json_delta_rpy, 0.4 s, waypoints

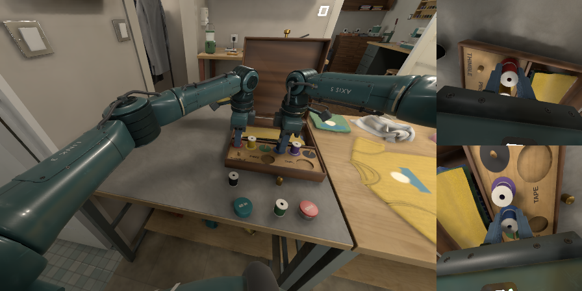R 587 -100 53, 0 1 -100, -100 0 0, 26. L 587 47 52, 0 1 -100, 100 -1 0, 27. Base. Head 12 38. Camera 114 18 395, 77 16 -61, 21 -98 0

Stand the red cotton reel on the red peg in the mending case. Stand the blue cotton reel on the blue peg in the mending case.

{"right": {"position": {"x": 0.0, "y": 0.0, "z": -3.0}, "rotation": {"roll": -0.4, "pitch": -0.4, "yaw": 0.0}, "grip": 0.21}, "left": {"position": {"x": 0.0, "y": 0.0, "z": -3.0}, "rotation": {"roll": -0.2, "pitch": 0.1, "yaw": 0.0}, "grip": 0.22}, "base": {"forward": 0.1, "left": 0.7, "turn_left": 0.0}}
